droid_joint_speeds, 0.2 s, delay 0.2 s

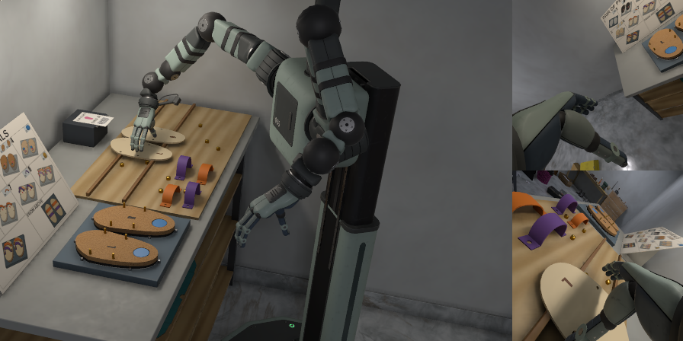R joints 123 64 -14 75 -26 -50 -99, 386 -485 53, -4 8 -100, 55 84 5, 81, tips 13 -23 96, 18 102 96, 3 103 97, -11 103 94. L joints 159 1 -75 134 -57 -13 -44, 327 415 297, -1 -1 -100, -100 -1 1, 81, tips 13 10 103, 18 -89 104, 3 -90 105, -11 -90 102. Torso joints 764. Base. Camera 764 1451 1051, -32 -82 -48, -94 32 9

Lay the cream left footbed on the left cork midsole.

[-0.25, -0.01, 0.21, -0.19, 0.00, -0.07, -0.03, 0.00, 0.000, 0.000, 0.000, 0.000, 0.000, 0.000, 0.000, 0.000, 0.000, 0.000, 0.000, 0.000, 0.00, 0.01, 0.00, -0.01, 0.00, 0.00, 0.00, 0.00, 0.000, 0.000, 0.000, 0.000, 0.000, 0.000, 0.000, 0.000, 0.000, 0.000, 0.000, 0.000, 0.000, 0.000, 0.000, 0.00]
